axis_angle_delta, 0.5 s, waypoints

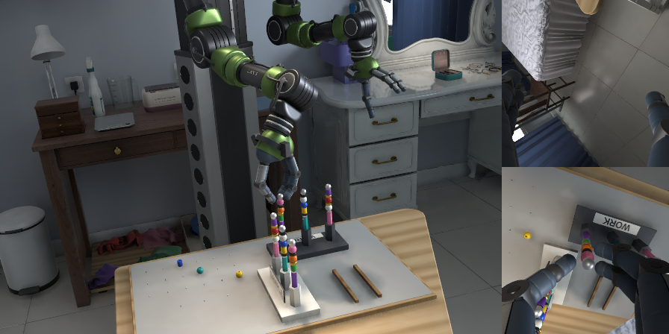R 583 -301 170, -1 1 -100, -1 100 1, 19, tips 0 -19 145, 12 17 147, -12 17 147. L 438 224 246, 66 0 -76, -75 6 -65, 126, tips 0 75 145, 12 -74 147, -12 -74 147. Base. Camera 1452 -957 670, -77 52 -37, 59 81 -9

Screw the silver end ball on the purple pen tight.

right position: 0.1 -0.1 0.0; rotation: -0.01 -0.02 1.00 24.7; gripper: 1.9; thumb: 0.0 0.0 0.0; index: 0.0 -0.1 0.0; middle: 0.0 0.0 0.0
left position: 0.0 0.0 0.0; rotation: -0.14 0.99 0.00 0.1
base: 0.0 0.0 0.0
